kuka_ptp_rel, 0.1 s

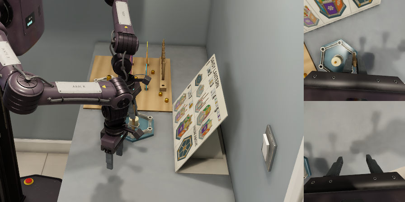R joints 65 45 -86 86 -75 -16 140, 481 -232 95, -1 0 -100, -19 -98 0, 64. L joints 77 16 -101 87 -65 -24 142, 497 -4 122, 25 -7 -96, -27 -96 0, 11. Torso joints 849. Base. Camera 768 -1345 1123, -12 82 -57, 98 18 4

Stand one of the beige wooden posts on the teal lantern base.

L: PTP_REL {A1 -0.27, A2 -0.08, A3 -0.17, A4 -0.34, A5 0.40, A6 -0.11, A7 -0.32}
L: GRIP(0.4)
